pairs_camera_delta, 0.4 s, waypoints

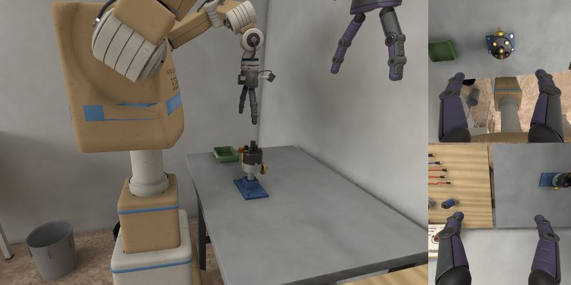R 273 -137 446, -1 94 34, -18 -34 92, 126, tips 0 -74 146, 0 74 147. L 113 -95 824, -1 94 34, 18 34 -92, 126, tips 0 74 146, 0 -74 147. Base. Camera 483, 1 -94 -34

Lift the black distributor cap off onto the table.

R: position x=+2 y=+1 z=+0 | L: position x=+24 y=+55 z=+20 rotation rx=-0.1 ry=-11.7 rz=-4.4 grip=-27 thumb thumb_x=+0 thumb_y=-16 thumb_z=+0 index index_x=+0 index_y=+19 index_z=+1 | base forward=+0 left=+0 turn_left=+0.0
